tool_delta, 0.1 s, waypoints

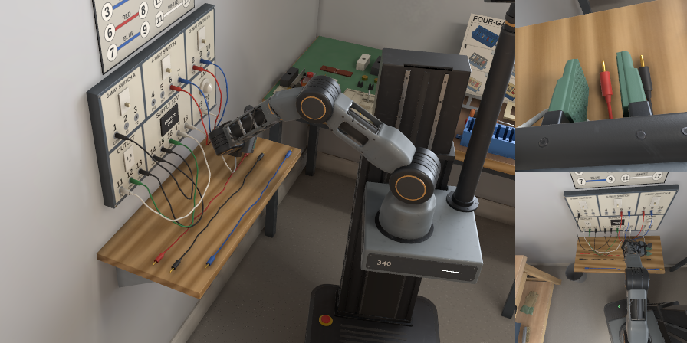R -3 1154 1631, 36 53 77, 91 0 -42, 30. Base. Camera 1213, 2 62 79, 100 -3 0

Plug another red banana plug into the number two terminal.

R473500516508499495489 B500500500
